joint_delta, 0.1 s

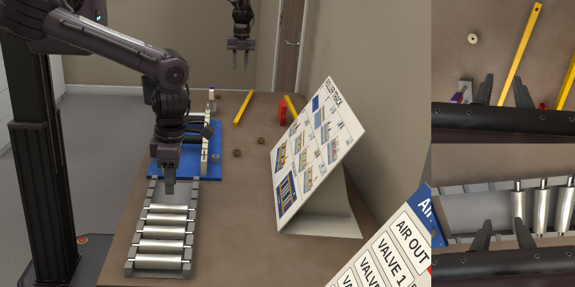R joints 98 80 -123 102 -66 -3 -70, 389 -434 63, -1 0 -100, 0 -100 0, 37. L joints 104 42 -128 62 -68 23 21, 584 397 145, 0 0 -100, 100 0 0, 32. Torso joints 830. Base. Camera 492 -1306 573, 0 91 -42, 100 1 3

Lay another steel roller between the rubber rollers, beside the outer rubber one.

R496515503462501510451500 L499499500499500501500500 B500500500
